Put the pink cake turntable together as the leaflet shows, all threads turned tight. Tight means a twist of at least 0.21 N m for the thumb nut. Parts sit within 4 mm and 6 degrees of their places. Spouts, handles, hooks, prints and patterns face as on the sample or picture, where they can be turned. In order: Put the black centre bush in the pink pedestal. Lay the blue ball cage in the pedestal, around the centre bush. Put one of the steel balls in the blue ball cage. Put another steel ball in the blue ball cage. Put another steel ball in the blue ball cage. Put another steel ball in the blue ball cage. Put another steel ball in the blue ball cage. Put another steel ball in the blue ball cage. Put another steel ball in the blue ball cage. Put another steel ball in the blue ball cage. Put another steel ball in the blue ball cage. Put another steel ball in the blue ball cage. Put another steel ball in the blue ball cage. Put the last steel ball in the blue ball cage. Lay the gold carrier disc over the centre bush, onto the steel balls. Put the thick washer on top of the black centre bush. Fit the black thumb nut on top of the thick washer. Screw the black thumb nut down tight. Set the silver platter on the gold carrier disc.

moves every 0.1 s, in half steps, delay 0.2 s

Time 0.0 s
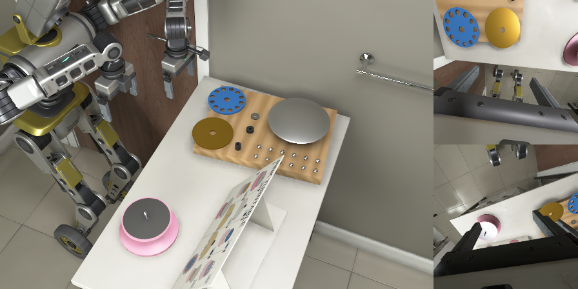C550 R433751495500600500550500587110e373708456 L473763530500600500450500413110e465720601

hold
L500506496
L499518489
L499538478
L501560463
L501572456
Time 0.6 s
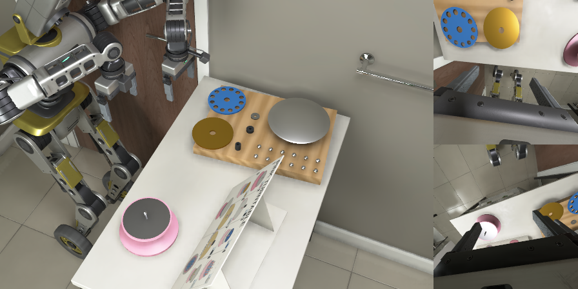C550 R433751495500600500550500587110e373708456 L473766528500600500450500413110e465720600

L501574454
L499562464e502522465
L500540475
L500520487
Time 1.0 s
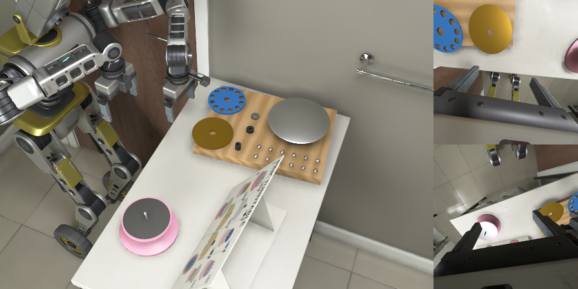C550 R433751495500600500550500587110e373708456 L473782519500600500450500413110e467727592

hold
hold
hold
B499500496
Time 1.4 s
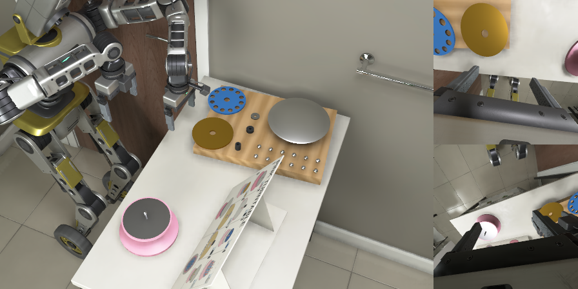C550 R433751495500600500550500587110e373708456 L473786517500600500450500413110e467729588

B496500486
B492500473
B488500460
R497500499 L497500499 B484501448
R497500499 L499500498 B481501439
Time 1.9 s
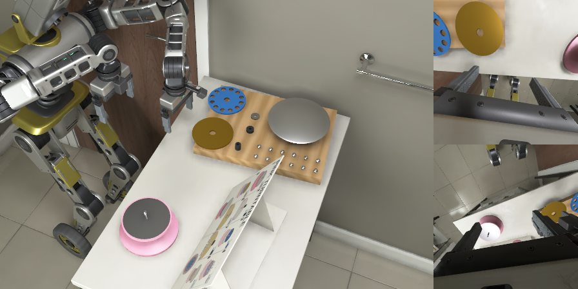C550 R429751492500600500554500584110e367708456 L470786513500600500446500416110e466729585

B480501432
L497500500 B479501428
R499500498 L499500498 B478502427
B478502429
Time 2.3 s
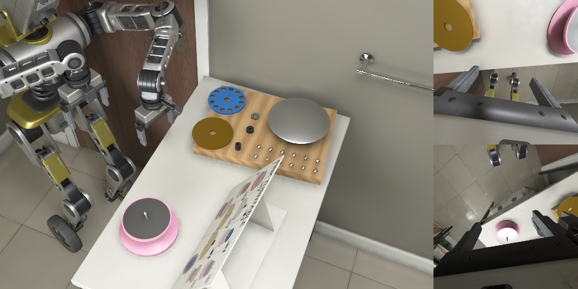C550 R408751485500600500568500573110e342708461 L453785498500600500432500427110e462729569

B480502432
B482501439
R503500500 B485501448
L502500501 B488500459
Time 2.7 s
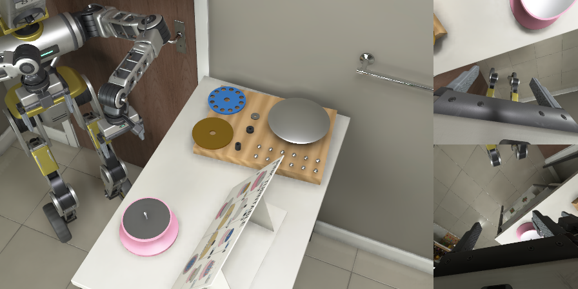C550 R379751482500600500584500555110e306708476 L426785483500600500416500445110e451729549

B492500471
B496500485
R504500500 L504500502 B502500498
R504500500 B513500507
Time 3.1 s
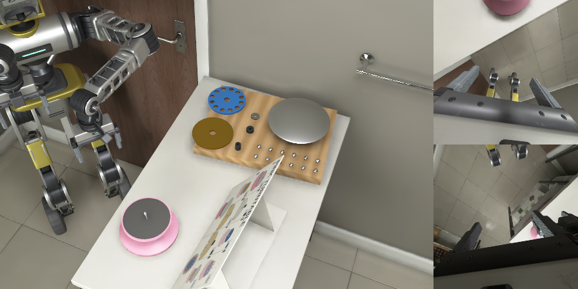C550 R367751483500600500589500545110e296708483 L413785479500600500411500455110e446729543

L503502499 B526500514
B539501520
B549501525
B556501528
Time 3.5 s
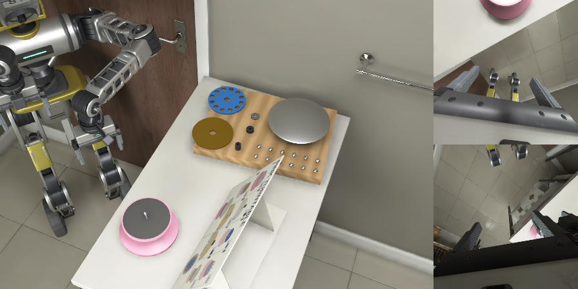C550 R371750479500600500588500547110e300708477 L417785476500600500412500453110e449729540

B560502530
B561502531
B558502530
B552501527
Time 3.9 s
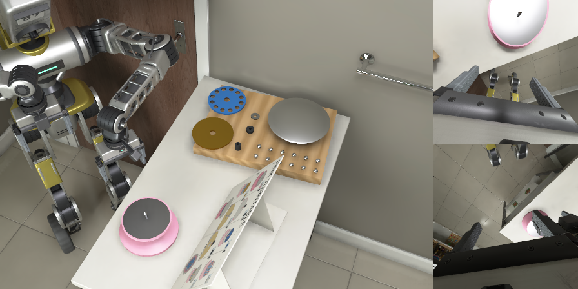C550 R391751460500600500584500554110e320708453 L437785461500600500416500446110e464729528

B543501523
L499498502 B533501518
L499498502 B520501511
hold
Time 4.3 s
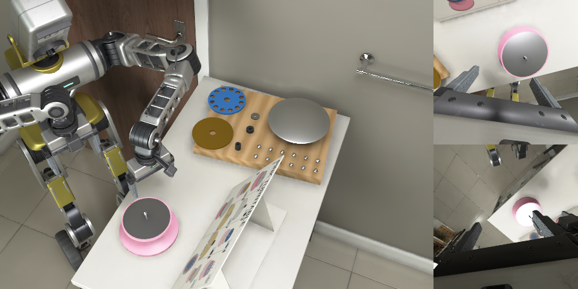C550 R413751444500600500579500561110e343708432 L458786449500600500421500439110e479729518

hold
hold
hold
hold
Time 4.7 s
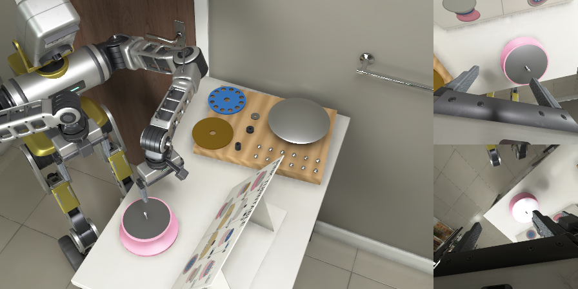C550 R417751441500600500578500562110e348708427 L463785447500600500422500438110e483729517

hold
R497502500 L500500503500500500460
R489510504 L508504509500500500460
R475522508 L520508520500500500460
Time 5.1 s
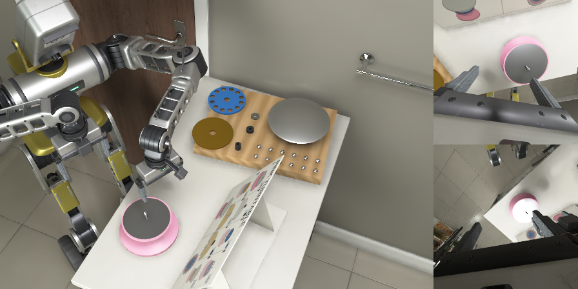C550 R417751442500600500578500562110e348708427 L463785447500600500422500438107e483729517

R454540514 L536512538500500500468
R435558518 L551518557
R428564520 L564524570
R431562520e437524488 L569526577e535512582
